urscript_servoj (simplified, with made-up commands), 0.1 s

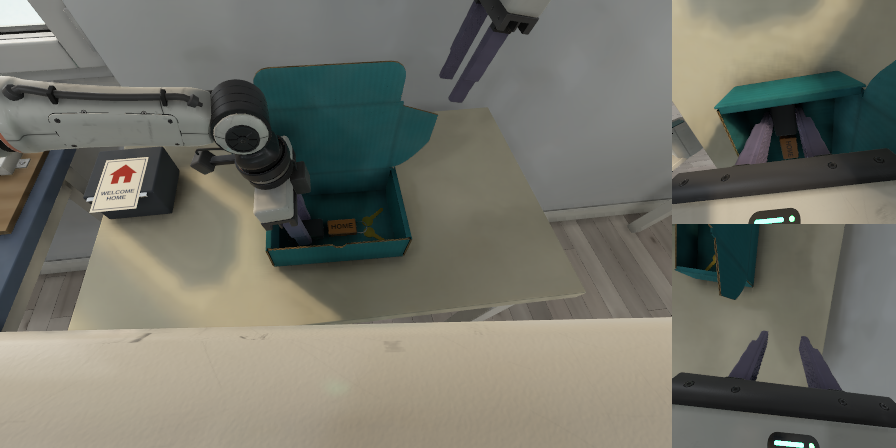R joints 101 28 -105 55 -67 84 -69, 605 -214 172, -1 18 -98, 100 6 0, 52. L joints 83 30 -101 107 81 -68 -8, 408 53 21, 1 -17 -98, 100 6 0, 38. Torso joints 336. Base. Head -1 60. Camera 136 -1 508, 50 -1 -87, -2 -100 0
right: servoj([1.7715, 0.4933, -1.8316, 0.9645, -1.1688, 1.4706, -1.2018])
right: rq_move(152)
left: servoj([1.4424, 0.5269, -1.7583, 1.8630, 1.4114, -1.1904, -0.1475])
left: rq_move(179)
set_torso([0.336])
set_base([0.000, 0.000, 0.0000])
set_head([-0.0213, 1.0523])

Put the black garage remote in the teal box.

left: servoj([1.4425, 0.5280, -1.7582, 1.8639, 1.4112, -1.1896, -0.1475])
left: rq_move(142)
set_base([0.000, 0.000, -0.0001])
set_head([-0.0218, 1.0506])
